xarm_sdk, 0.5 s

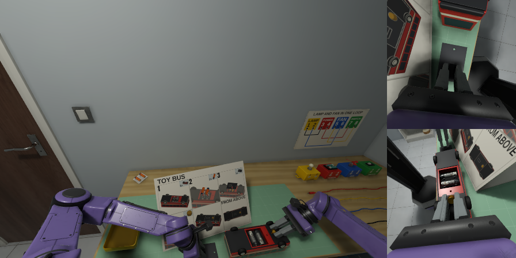R 552 -130 86, -41 63 -66, 83 55 0, 16. L 378 124 27, 23 -34 -91, -84 -55 -1, 18. Base. Camera 130 40 720, 79 38 -47, 43 -90 0
right.set_servo_cartesian([552.0, -130.3, 86.3, 179.7, -48.7, 123.8])
right.set_gripper_position(148)
left.set_servo_cartesian([378.2, 124.2, 27.3, -179.5, -24.0, -57.0])
left.set_gripper_position(160)
base.move(0.0, 0.0, 0.0)

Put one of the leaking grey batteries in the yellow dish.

right.set_servo_cartesian([552.1, -130.4, 80.2, 179.7, -48.2, 123.8])
right.set_gripper_position(1)
left.set_servo_cartesian([402.9, 92.7, 111.9, -180.4, -18.4, -28.6])
